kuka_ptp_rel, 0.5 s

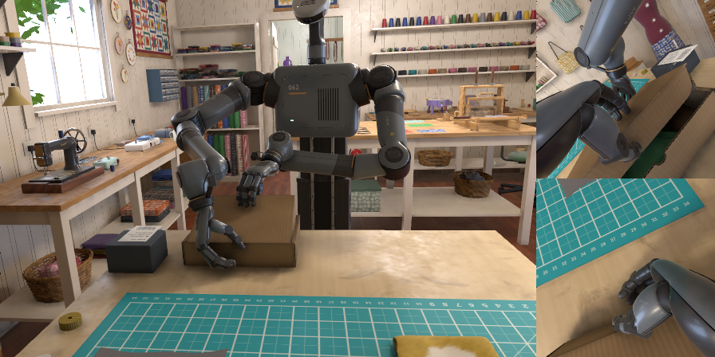R joints 53 48 -63 81 80 -55 89, 647 -122 48, -22 74 -64, 64 -39 -67, 28, tips 16 23 124, 25 68 125, 6 68 125, -14 68 121. L joints 39 17 -81 110 -19 -85 83, 446 -141 117, 37 -10 -93, -90 23 -38, 48, tips 18 -15 123, 27 -80 125, 6 -80 125, -16 -80 121. Torso joints 778. Base. Camera 1529 218 470, -93 -26 -24, -26 97 -4

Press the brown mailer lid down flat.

R: GRIP(37.2)
R: SET_thumb({thumb_x 0.4, thumb_y 2.7, thumb_z 0.9})
L: PTP_REL {A1 -0.30, A2 0.81, A3 -2.85, A4 -1.35, A5 -4.26, A6 1.53, A7 3.57}
L: GRIP(33.5)
L: SET_thumb({thumb_x -1.6, thumb_y 2.4, thumb_z 0.1})
